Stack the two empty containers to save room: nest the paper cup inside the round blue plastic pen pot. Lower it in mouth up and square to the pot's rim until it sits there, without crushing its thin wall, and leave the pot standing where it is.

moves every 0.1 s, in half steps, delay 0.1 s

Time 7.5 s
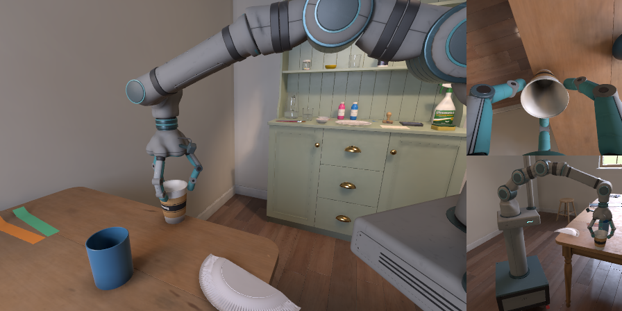C516 R454573412500600500405500468083t500450679i545526678m455526679e544473362

Rt500501500i499499500m502499500
R500492498i498499500
R500476498m502498499
R498456494
R495440486
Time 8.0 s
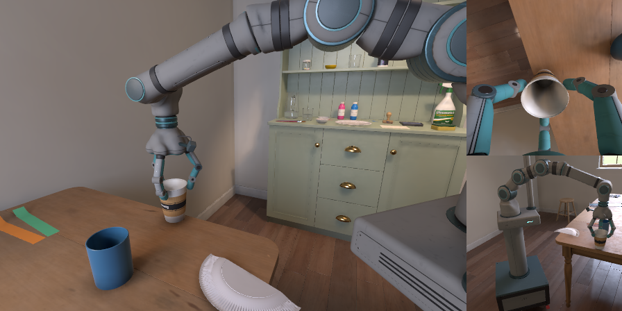C516 R454570412500600500405500468082t500450679i545526679m455526679e545471362

R490428473
R483422457t500502499m501500500
R480426441
R475434428
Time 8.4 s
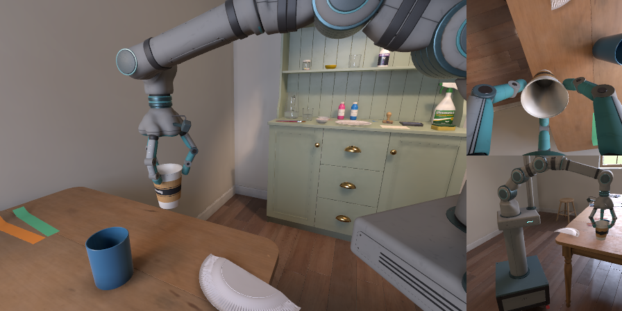C516 R451554404500600500405500468082t500451679i545526679m455526678e547465357

R472446420
R470458414
R468466410
R468476408
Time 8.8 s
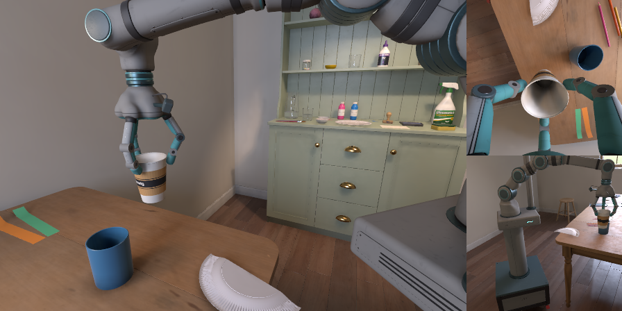C516 R445543386500600500405500468082t500451678i545526679m455526679e546464348

R465486406
R465494404
R470504414
R475514430
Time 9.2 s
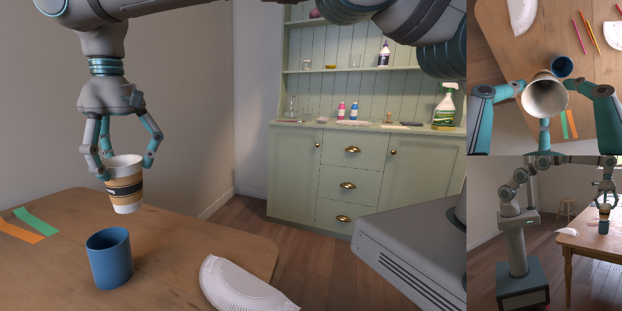C516 R438540365500600500405500468082t500451678i545526679m455526679e542467340

R480516447t500501500i498498499m502499500
R488518467
R493514482
Ri499499500
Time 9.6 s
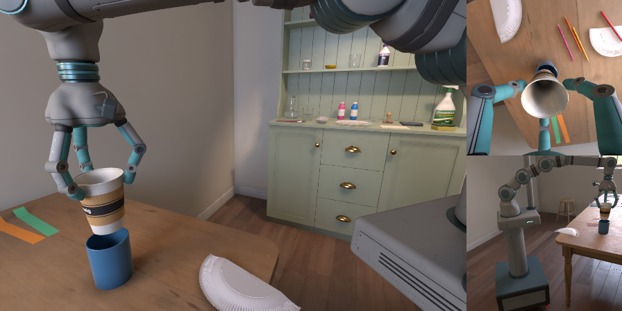C516 R435544355500600500405500468082t500451679i544525678m455526679e540470337

hold
hold
hold
R500512500
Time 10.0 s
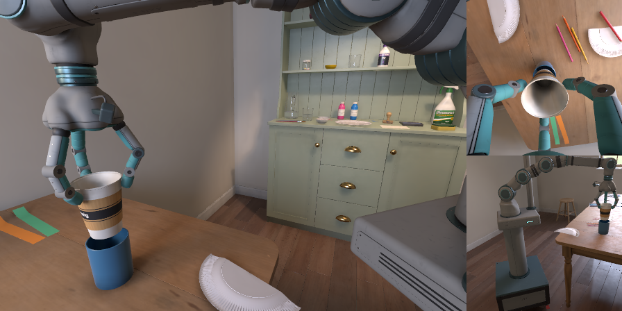C516 R435545354500600500405500468082t500451679i545526679m456526679e540470337

R502526498500500502500
R502536498
R500536500500500502500
R500540500500500502500i498500500
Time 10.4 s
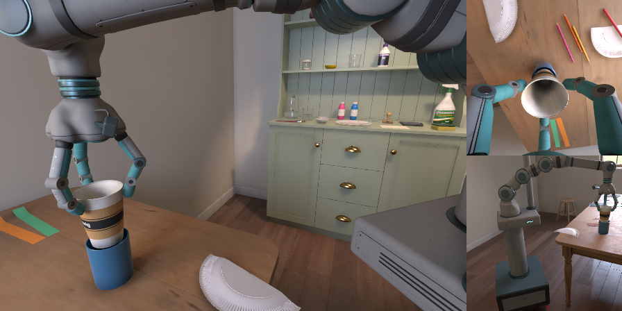C516 R435552354499600500405499468082t500451679i545525679m456526679e541470336

R500538500
R500534500
R500528500
R500522500i498499499
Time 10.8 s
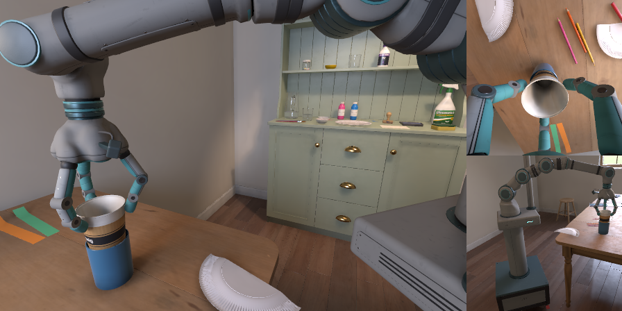C516 R435559354499600500405499468082t500451679i545526679m456526679e540471336

R500516500
R502510500
R502508500
hold
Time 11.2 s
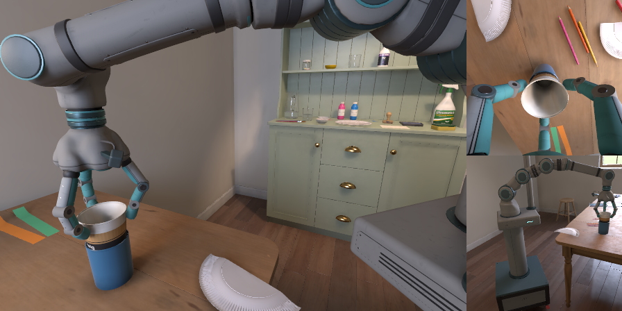C516 R435562354498600500405499468081t500451679i544526678m456526679e540472336

Ri499499500
Rm502499499
hold
Rm501499500
R500498500t500501500i499500500
Rt500499500i501501500m499501500
R500496500t500497500i503502500m497502500
R500494500t500494500i505503500m495503500
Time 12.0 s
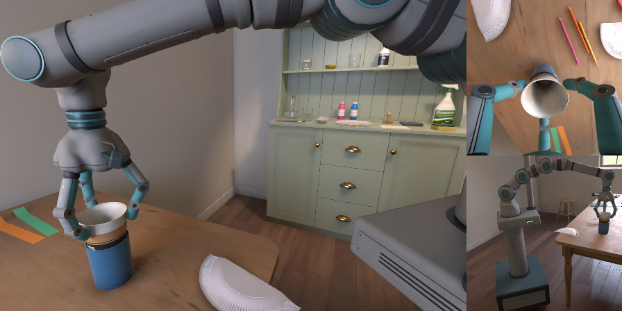C516 R435562354498600500405499468084t500450679i546527678m454527679e540472336

R500488500t500483500i514508500m486508500
R500480500t500473500i523513500m478513500
R502464500i518510500m482510500
R506448500
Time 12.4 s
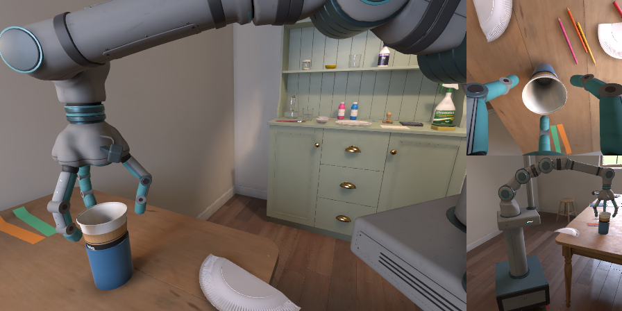C516 R435557354498600500405498468132t500424679i566538679m435538679e541470336

R524434498t500496500
R544430495
R556432492
R562444492
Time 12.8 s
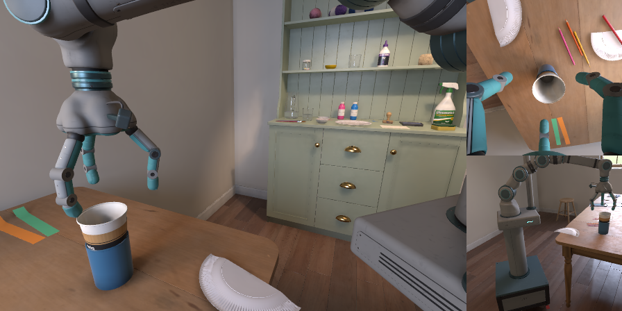C516 R443543353498600500405498468139t500420679i568539679m432539679e550458336

R554454494
R540466495
R522484496
hold
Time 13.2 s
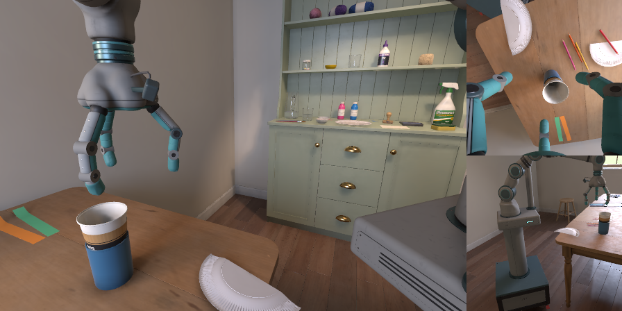C516 R452535352498600500405498468139t500420679i568539679m432539679e559449336

hold
R500498500
hold
hold
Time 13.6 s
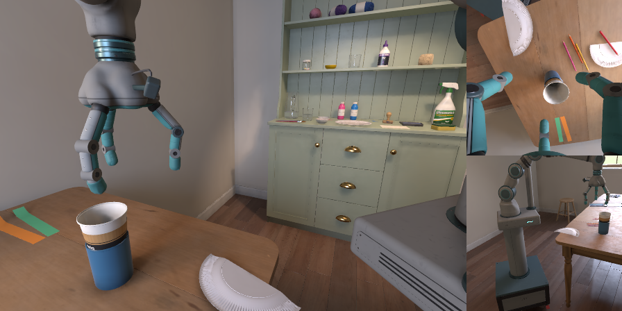C516 R452535352498600500405498468139t500420679i568539679m432539679e558449336

hold
hold
hold
hold
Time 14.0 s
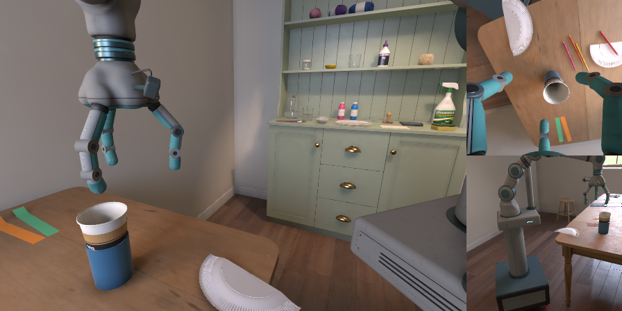C516 R452535352498600500405498468139t500420679i568539679m432539679e558449336

hold
hold
hold
hold
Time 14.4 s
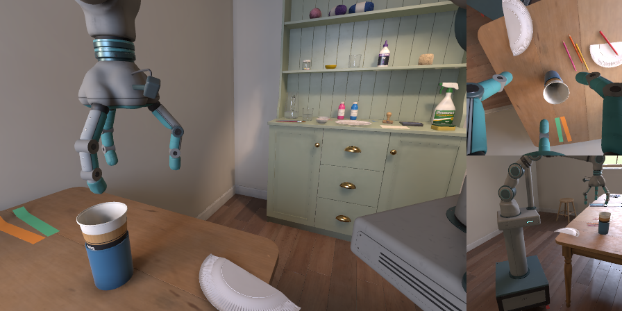C516 R452535352498600500405498468139t500420679i568539679m432539679e558449336

done
